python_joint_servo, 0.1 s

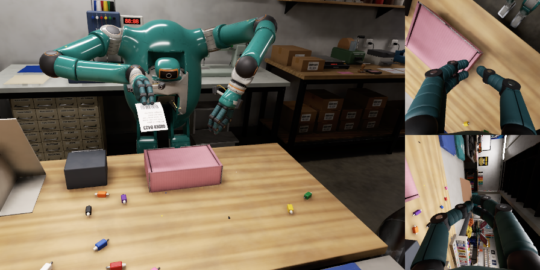R joints 71 55 -69 121 -6 -73 91, 587 -115 266, 99 12 -12, 12 1 99, 0, tips 0 -7 144, 12 5 146, -12 5 146. L joints 108 52 -110 79 135 -56 -25, 538 128 147, -1 -35 -94, -58 76 -28, 14, tips 0 16 145, 12 -15 146, -12 -15 146. Torso joints 486. Base. Camera 1441 -163 564, -87 23 -43, 23 97 5
right.servo_j([1.236, 0.961, -1.203, 2.120, -0.108, -1.278, 1.588])
right.gripper.move(0.000)
right.move_thumb(0.000, -0.007, 0.144)
right.move_index(0.012, 0.005, 0.146)
right.move_middle(-0.012, 0.005, 0.146)
left.servo_j([1.886, 0.908, -1.927, 1.377, 2.362, -0.974, -0.432])
left.gripper.move(0.014)
left.move_thumb(0.000, 0.016, 0.145)
left.move_index(0.012, -0.015, 0.146)
left.move_middle(-0.012, -0.015, 0.146)
torso.move(0.486)
base.move(0.000, 0.000, 0.000)

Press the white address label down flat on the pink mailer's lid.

right.servo_j([1.187, 0.824, -1.260, 2.081, -0.217, -1.384, 1.607])
right.move_thumb(0.000, 0.012, 0.133)
right.move_index(0.012, -0.015, 0.135)
right.move_middle(-0.012, -0.013, 0.137)
left.servo_j([1.818, 0.892, -1.863, 1.292, 2.468, -0.899, -0.287])
